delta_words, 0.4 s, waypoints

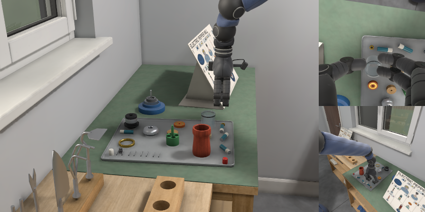R 207 553 1389, -1 100 0, -14 0 -99, 20, tips 0 -22 158, 15 20 160, -15 21 161. Base. Camera 647, -1 37 93, 100 3 0

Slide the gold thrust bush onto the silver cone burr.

R right 1 down 43 near 1 tipaway 0 close 1t500499500i500500500m500499500 B500500500
